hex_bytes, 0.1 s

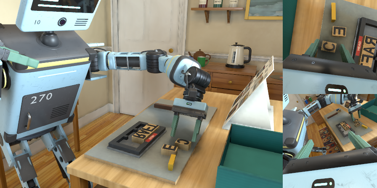R -306 96 623, 59 41 69, 73 9 -68, 110. L 146 369 736, -26 85 -46, -88 -1 48, 64. Base. Camera 426, 0 29 96, 100 -1 0

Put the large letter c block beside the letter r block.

8008008008008008000007E880382A8008008006BF800800800
